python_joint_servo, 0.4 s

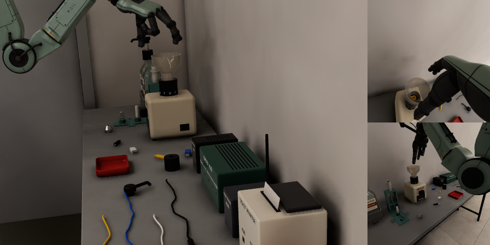R joints 23 7 129 -17 -92 36, 541 -239 312, 28 0 -96, 45 -88 13, 115, tips 19 -13 147, 30 125 149, 8 126 150, -14 48 80. Torso joints 735. Camera -233 -1767 528, 47 84 -27, 86 -50 -6
arm.servo_j([0.409, 0.127, 2.252, -0.291, -1.606, 0.628])
arm.gripper.move(0.115)
arm.move_thumb(0.019, -0.013, 0.147)
arm.move_index(0.030, 0.125, 0.149)
arm.move_middle(0.008, 0.126, 0.150)
arm.move_ring(-0.014, 0.048, 0.080)
torso.move(0.735)

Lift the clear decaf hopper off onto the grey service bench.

arm.servo_j([0.317, 0.143, 2.179, -0.486, -1.682, 1.099])
arm.move_thumb(0.019, -0.013, 0.148)
